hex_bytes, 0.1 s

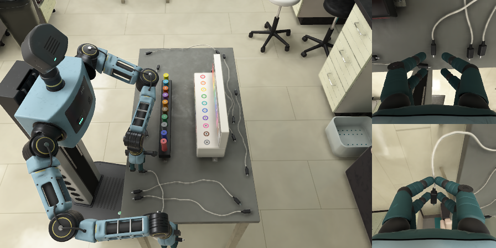R -58 1217 305, 15 99 4, 5 -5 100, 0, tips 19 -7 129, 19 8 129, -19 12 131, -19 -13 131. L -221 1230 640, -5 100 0, -5 0 -100, 28, tips 19 22 131, 19 -22 131, -19 -22 131, -19 22 131. Base. Camera 1306, 0 82 58, 100 0 0

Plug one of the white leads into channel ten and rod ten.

800800800800800800FFF8008008008008008008008008008008008008537FD87B800800800BFE800800800800800800800800800800800800800800800
